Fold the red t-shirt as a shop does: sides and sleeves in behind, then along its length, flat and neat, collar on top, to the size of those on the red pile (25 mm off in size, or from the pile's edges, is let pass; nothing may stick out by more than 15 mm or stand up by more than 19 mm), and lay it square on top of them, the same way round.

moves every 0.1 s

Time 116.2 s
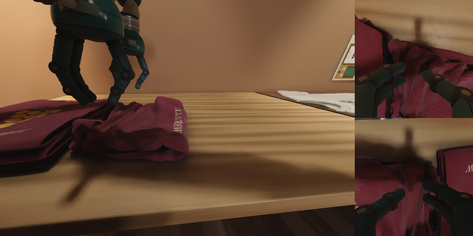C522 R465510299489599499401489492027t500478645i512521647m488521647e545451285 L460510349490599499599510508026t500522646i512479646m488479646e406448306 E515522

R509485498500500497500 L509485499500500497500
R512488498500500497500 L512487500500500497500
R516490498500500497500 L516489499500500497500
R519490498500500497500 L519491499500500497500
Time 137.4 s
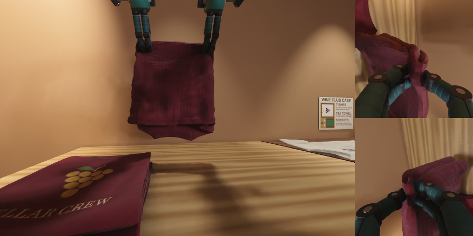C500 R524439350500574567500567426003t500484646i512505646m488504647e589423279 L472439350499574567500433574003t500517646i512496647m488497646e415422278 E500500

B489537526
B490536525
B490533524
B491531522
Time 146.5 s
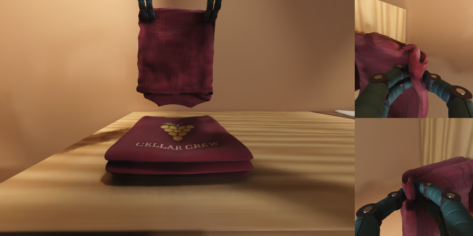C514 R526438371500565576500576435003t500484646i512505646m488504647e584423284 L474438371500565576500424565003t500517646i512496647m488497646e417422283 E500514

R502506517504500500500 L501506517504500500500
R503507518504500500500 L502507518504500500500
R502507519504500500500 L502507519504500500500
R503507520504500500500 L501507520504499499500
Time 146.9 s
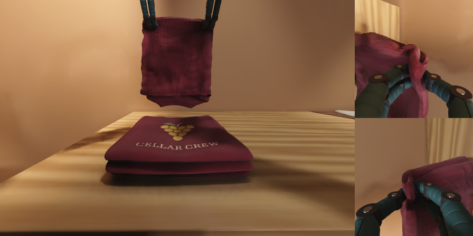C514 R527441379500561579500579439003t500484646i512505646m488504647e583426286 L475441379500561579501421561003t500517646i512496647m488497646e420424286 E500514

R502508521505500499500 L501508521505499499500
R502508522506500499500 L501508522505500500500e507506506
R502509522506500500500 L501509522505500500500e507507506
R503509521505500500500 L502509521506500500500e507507506
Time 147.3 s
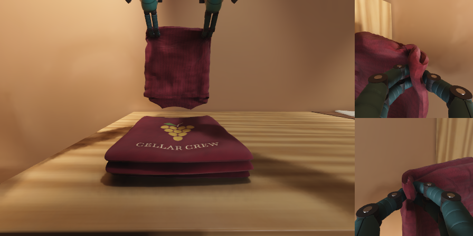C514 R528445388500555584500584445003t500484646i512505646m488504647e581430289 L475445389500555583500417555003t500517646i512496647m488497646e423428289 E500514

R503511519504500500500 L501511520505500500500
R502511516504500500500 L501510516504500500500
R502511512504501500500 L500512512504500500500
R501512507 L499512507
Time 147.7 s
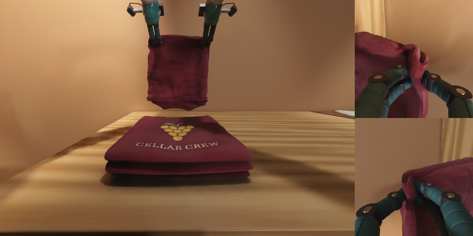C514 R528449395500551586500586449003t500484646i512504646m488504647e579434291 L476450395500550586501414550003t500517646i512496647m488497646e425431291 E500514

R500513503501500500500e503504500 L500514503
R500517500e504503500 L500516500
R501518499 L499518499
R501518499 L499517498
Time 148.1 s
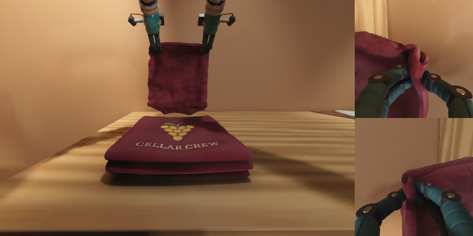C514 R528457395500550586500586450003t500484646i512504646m488504647e580436292 L476457395500550587501413550003t500517646i512496647m488497646e424434292 E500514

R501517498 L499516498
R501514496 L500514496
R501512494 L500512494
R500510492499500500500 L499511492499499499500
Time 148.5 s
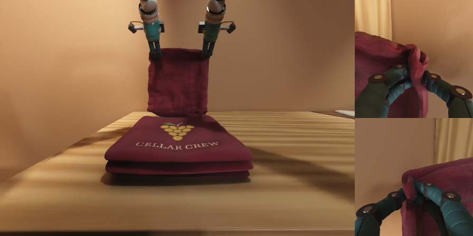C514 R528463393500551586500586449003t500484646i512504646m488504647e583438292 L476463393500550586500414550003t500517646i512496647m488497646e422436292 E500514

R500509490 L499509491
R500508490499500500500 L499508490499500500500
R501508490499500500500 L499507489
R501506490499500500500 L499506490498500500500
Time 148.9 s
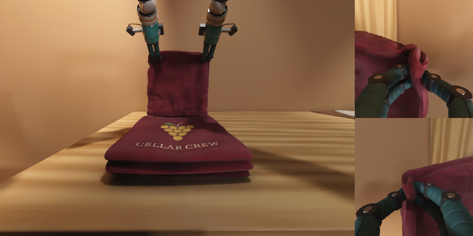C514 R528467389500552585500585448003t500484646i512504646m488504647e586439291 L476466389500552586500414552003t500517646i512496647m488497646e419437292 E500514

R500505491498500500500 L499505491
R500503495
hold
L500500500
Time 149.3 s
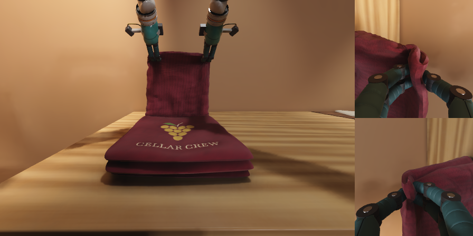C514 R528468387500553585500585447003t500484646i512505646m488504647e587439291 L476468387500553585500415553003t500517646i512496647m488497646e417437291 E500514

hold
hold
hold
hold
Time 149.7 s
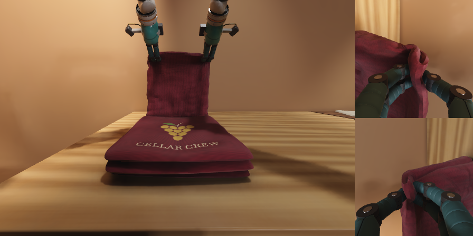C514 R528468387500554584500584446003t500484646i512505646m488504647e587439291 L476468387500553585500415553003t500517646i512496647m488497646e417437291 E500514

hold
hold
hold
hold
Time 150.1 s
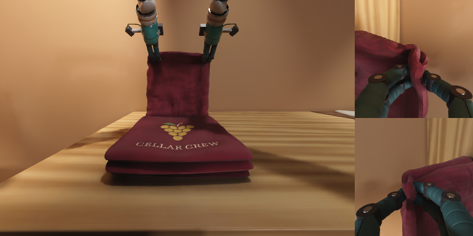C514 R528468387500554584500584446003t500484646i512505646m488504647e587439291 L476468387500553585500415553003t500517646i512496647m488497646e417437291 E500514

hold
hold
hold
hold
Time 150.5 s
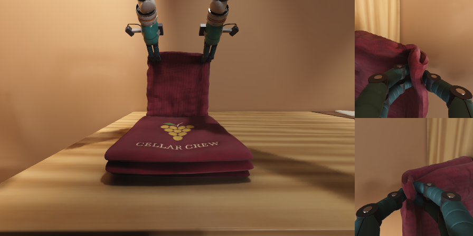C514 R528468387500554584500584446003t500484646i512505646m488504647e587439291 L476468387500553585500415553003t500517646i512496647m488497646e417437291 E500514

hold
hold
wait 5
B493500500
B479500500
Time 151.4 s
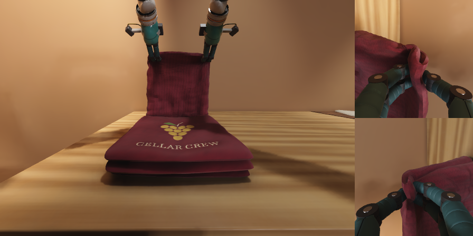C514 R528468387500554584500584446003t500484646i512505646m488504647e587439290 L476468387500553585500415553003t500517646i512496647m488497646e417436291 E500514

B464500499
B452500499
R500496495 B448500500
B452500500
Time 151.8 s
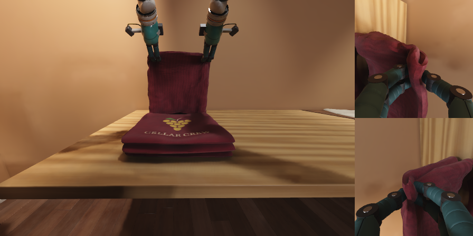C514 R528467387500553585500585447003t500484646i512505646m488504647e587439291 L476467387500553585500415553003t500517646i512496647m488497646e417437292 E500514

B463500499
B479500499
hold
hold
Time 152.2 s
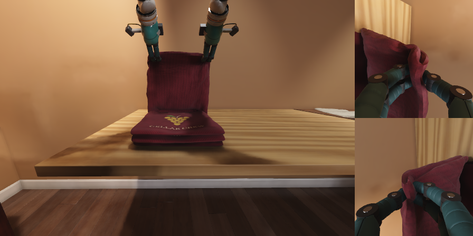C514 R528467387500553585500585447003t500484646i512504646m488504647e587439291 L476467387500552585500415552003t500517646i512496647m488497646e417437292 E500514

hold
hold
hold
hold
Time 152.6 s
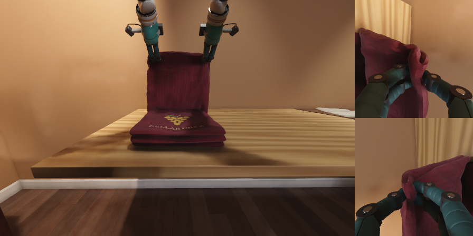C514 R528467387500553585500585447003t500484646i512505646m488504647e587439291 L476467387500553585500415553003t500517646i512496647m488497646e417437292 E500514

hold
hold
hold
hold
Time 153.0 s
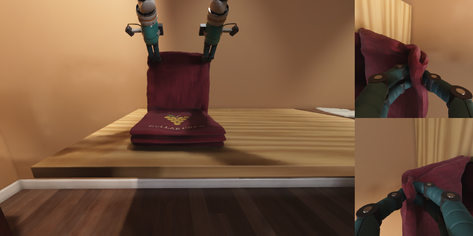C514 R528468387500554584500584446003t500484646i512505646m488504647e587439291 L476468387500553585500415553003t500517646i512496647m488497646e417437291 E500514

hold
R500500500 L500500500
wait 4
R500499502 L499498501
R499497503 L498497502
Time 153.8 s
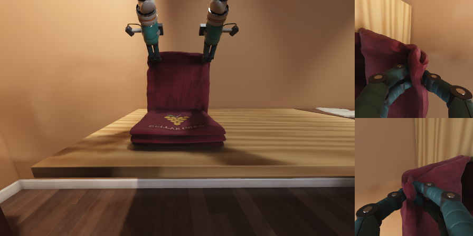C514 R528468387500553584500584447003t500484646i512505646m488504647e587439291 L476467387500553585500415553003t500517646i512496647m488497646e417437291 E500514

R498496504 L498496503499499500500
R498495504 L497496504
R498495504499500500500 L497494505499500500500
R497494504 L496494504
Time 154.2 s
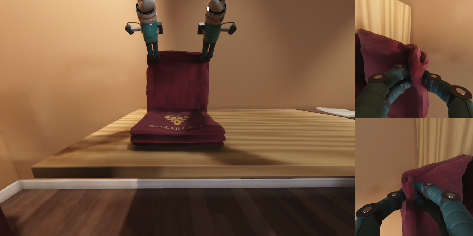C514 R527466389500554584500584446003t500484646i512505646m488504647e585438291 L475466389500554584500416554003t500517646i512496647m488497646e418436291 E500514

R496493504 L496493503
R497493503499500500500 L496493503499500500500
R498494502 L496493503
R498494502 L497494502
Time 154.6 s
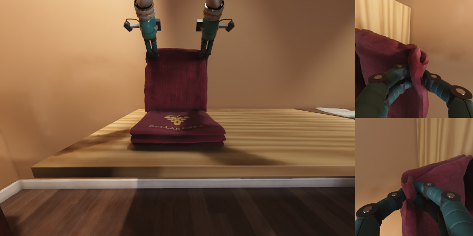C514 R526463390499555583500583445003t500484646i512505646m488504647e582438292 L473463390500555583500417555003t500517646i512496647m488497646e419436291 E500514

R497495501499501500500 L497495501
R498496501 L497496501499499500500
R499498501
R501499500 L500499500500500500500
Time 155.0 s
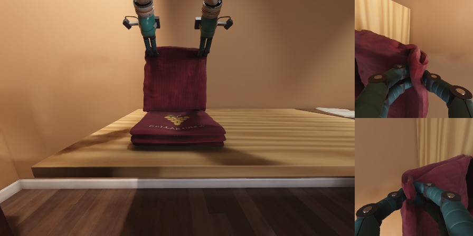C514 R525462391500556583500583444003t500484646i512505646m488504647e580437292 L472461391500556583500417556003t500517646i512496647m488497646e419435291 E500514

hold
hold
hold
L499500500
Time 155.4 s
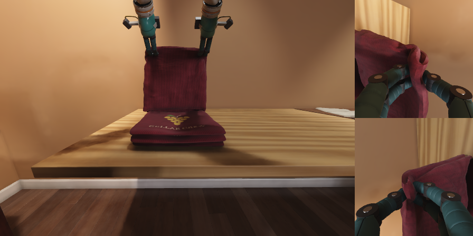C514 R525461391500556583500583444003t500484646i512505646m488504647e580437292 L472461391500556583500417556003t500517646i512496647m488497646e419435291 E500514

hold
hold
hold
hold
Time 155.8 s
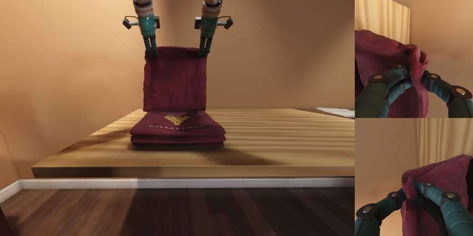C514 R525461391500556583500583444003t500484646i512505646m488504647e580437292 L472461391500556583500417556003t500517646i512496647m488497646e419435291 E500514

hold
R500502497 L500502497
R500505494 L500505494
R501507492 L499506492
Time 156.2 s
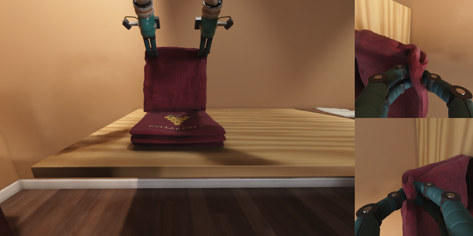C514 R525462389500556583500583444003t500484646i512505646m488504647e581437292 L472462389500556583500417556003t500517646i512496647m488497646e418435291 E500514

R501507492499500500500 L499507491499500500500
R500507491 L500507491
R500508490 L500508491
R500509490 L500509490
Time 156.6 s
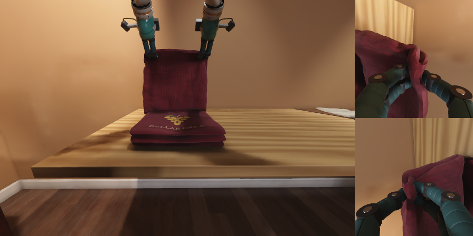C514 R525466385500557582500582443003t500484646i512505646m488504647e584438291 L472466386500557582500418557003t500517646i512496647m488497646e415436290 E500514

R500510490499500499500 L500509489
R500510489 L499510488499500500500
R500511488499500500500 L499510488
R501512488 L500511488499499500500
